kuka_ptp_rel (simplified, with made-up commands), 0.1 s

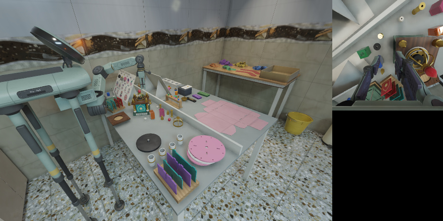R joints -68 116 72 98 61 103 -2, 673 98 207, -1 1 -100, -58 -81 0, 37. Torso joints 574. Base. Camera 72 -1000 663, 53 68 -51, 77 -63 -4

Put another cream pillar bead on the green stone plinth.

PTP_REL {A1 3.84, A2 0.73, A3 1.27, A4 -1.77, A5 -0.12, A6 -0.46, A7 -2.27}
